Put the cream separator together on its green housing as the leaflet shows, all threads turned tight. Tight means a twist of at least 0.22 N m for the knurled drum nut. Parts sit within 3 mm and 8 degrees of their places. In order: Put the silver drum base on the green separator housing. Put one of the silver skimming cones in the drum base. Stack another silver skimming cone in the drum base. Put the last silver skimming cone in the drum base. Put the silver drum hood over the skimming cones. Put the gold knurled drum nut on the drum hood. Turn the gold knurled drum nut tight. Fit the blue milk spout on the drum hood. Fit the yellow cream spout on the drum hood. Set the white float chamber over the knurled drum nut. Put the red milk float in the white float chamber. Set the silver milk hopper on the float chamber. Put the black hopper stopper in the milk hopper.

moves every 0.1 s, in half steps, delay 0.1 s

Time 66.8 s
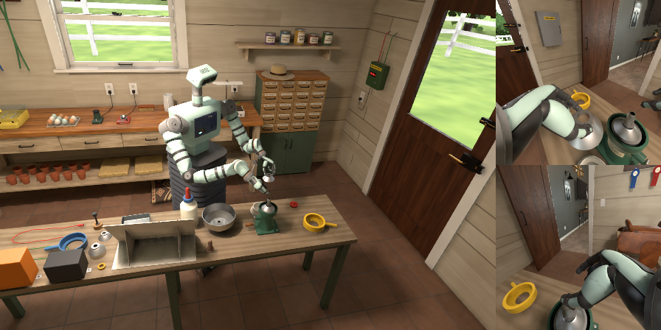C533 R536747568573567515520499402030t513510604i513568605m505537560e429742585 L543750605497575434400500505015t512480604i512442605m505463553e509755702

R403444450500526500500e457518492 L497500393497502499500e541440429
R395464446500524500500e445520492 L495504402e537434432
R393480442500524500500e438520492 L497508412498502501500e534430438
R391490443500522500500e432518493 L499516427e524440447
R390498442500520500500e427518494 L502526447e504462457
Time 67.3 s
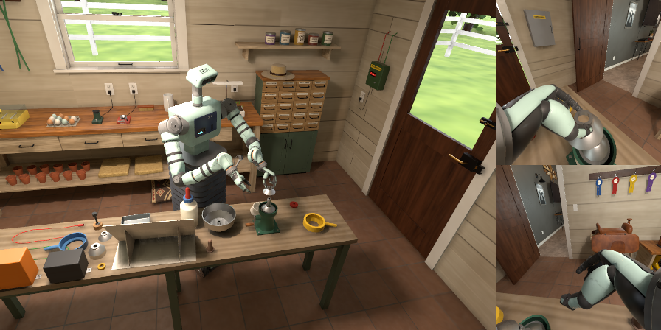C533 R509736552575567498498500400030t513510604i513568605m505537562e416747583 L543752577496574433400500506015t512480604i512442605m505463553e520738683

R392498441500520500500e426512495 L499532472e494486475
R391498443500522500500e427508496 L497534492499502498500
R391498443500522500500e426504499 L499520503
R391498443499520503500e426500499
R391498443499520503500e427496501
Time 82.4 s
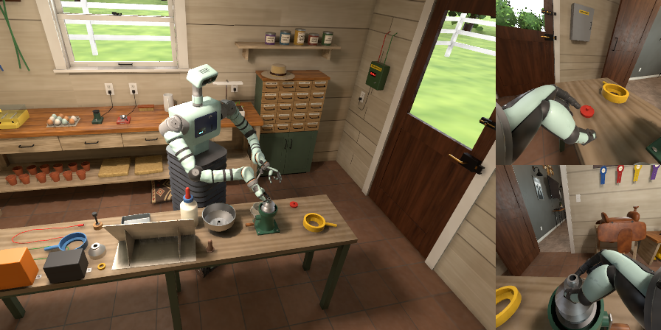C533 R542769571575566497495501400015t513520604i513558605m505537554e436740588 L560787641513563424401500484030t513490604i512431605m505464562e516749742

R497514499
R498508501
R498502501
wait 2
R497498499t500509498i501492499m500501499
R497496499t500503500i500497500m500500499
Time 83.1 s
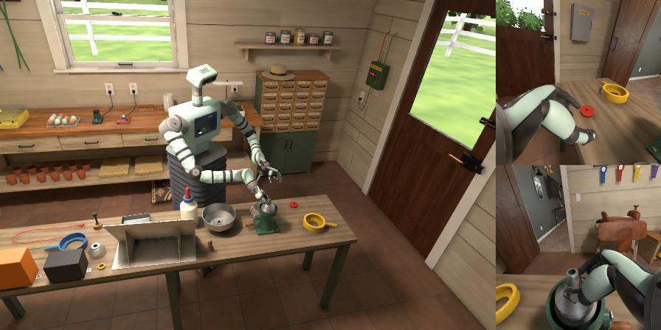C533 R542772571575566497495501400016t513520604i513559605m505538553e437740589 L560787641513563424401500484030t513490604i512431605m505464562e516749742

Rt500499500i500501500m500499500
Rt500499500m500499501
Rt500498500i500502500
R498490501t500498500i500502500
R498460501t500493500i500506500m500500501
R494426499t500489500i500511500m500500504e501486483
R486402492500508500500m500500505e504482483
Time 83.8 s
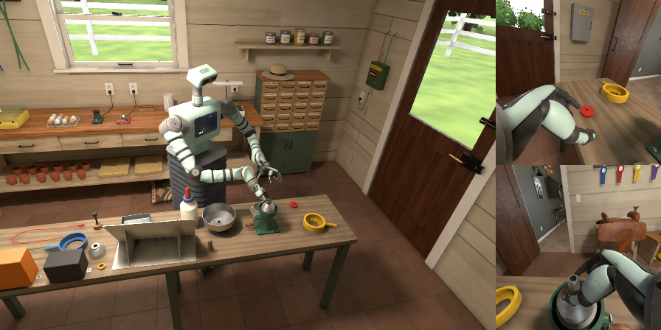C533 R542766571575567497495501400024t513514605i513564605m505537554e437740589 L560787641513563424401500484030t513490604i512431605m505464562e516749742

R477388482500516500500m500500505e508484490
R465388467500516500500m500500505e503488489
R453394456500514500500i500501500e494490483
R444402448500512500500e485490476
R437408441499510498500e480488472
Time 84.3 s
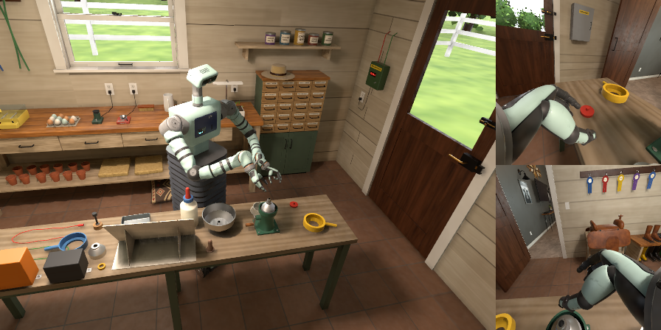C533 R533738563574567489484501401035t513506604i513572605m505536562e436737584 L560787641513563424401500484030t513490604i512431605m505464562e516749742

R431412439499508498500e476488470
R426420438498508501500e475488471
R415432440498508501500e469496473
R404446445500510500500e460504478
R395468453500514500500e451516486
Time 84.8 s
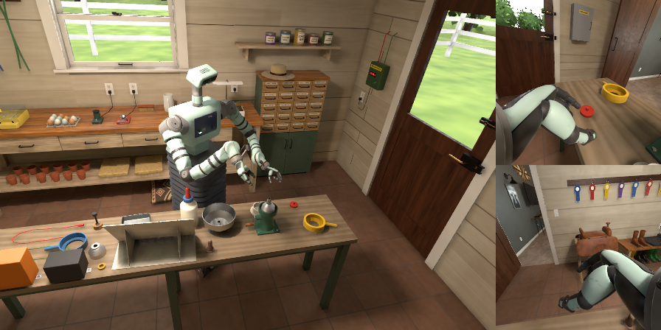C533 R513717547573566483476501403036t513506604i513572605m505536562e429734577 L560787641513563424401500484030t513490604i512431605m505464562e516749742

R387484460500516500500e444524493
R383506468498516501500e432534500
R384524476498516501500e423540509
R386538484501518502500e415542518
R388548490501518502500e407540525
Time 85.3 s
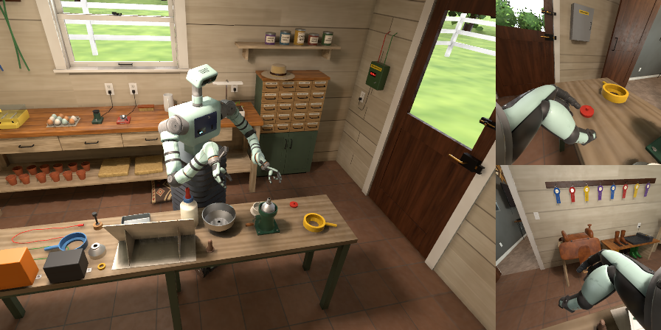C533 R482718537570566473463501407036t513506604i513572605m505536562e411742576 L560787641513563424401500484030t513490604i512431605m505464562e516749742

R390554494500518500500e396536530
R391556495500518500500e392530535
R389556497501516502500e388520540
R389556497501516502500e385510546
R392556497501518502500e385500551
